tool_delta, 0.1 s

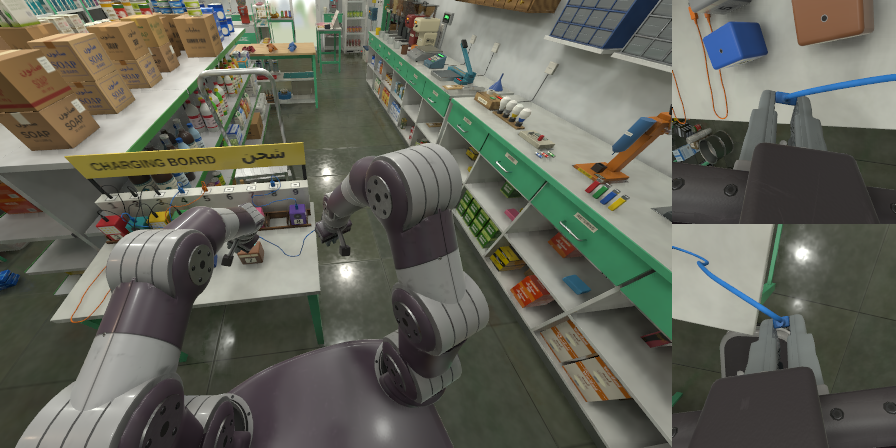R -19 578 448, -12 96 26, 87 -3 49, 11. L -327 591 431, -49 84 24, 80 54 -26, 16. Base. Camera 780, 0 74 67, 100 0 0

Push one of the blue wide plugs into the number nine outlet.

R541508490493505528489 L506498470479502449484 B500500500
